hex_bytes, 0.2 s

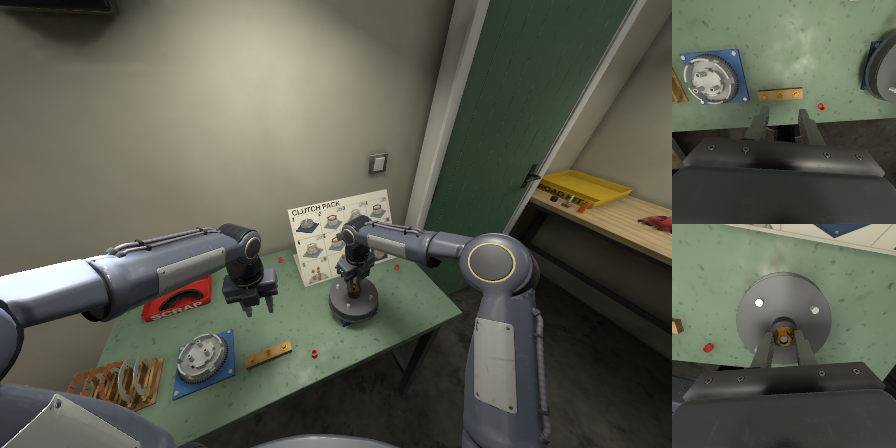R 60 589 468, 0 100 0, 81 0 58, 29. L -193 512 330, 0 100 1, 97 0 23, 41. Base. Camera 705, 0 59 81, 100 0 0

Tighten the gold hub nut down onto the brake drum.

7F8808805802801267BC38008008008008008009F6800800800
